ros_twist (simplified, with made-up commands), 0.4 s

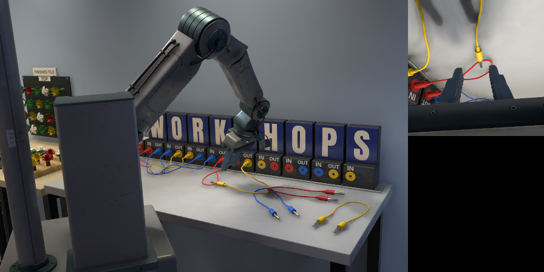R 334 -407 959, 39 25 -89, -54 84 0, 38. Base. Camera -927 18 1371, 94 -26 -23, -28 -96 -5

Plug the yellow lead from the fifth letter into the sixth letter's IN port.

twist: {linear: {x: -0.004, y: 0.003, z: 0.000}, angular: {x: 0.01, y: -0.01, z: 0.06}}
gripper: {position: 0.038}
cmd_vel: {linear: {x: 0.000, y: 0.000}, angular: {z: 0.000}}
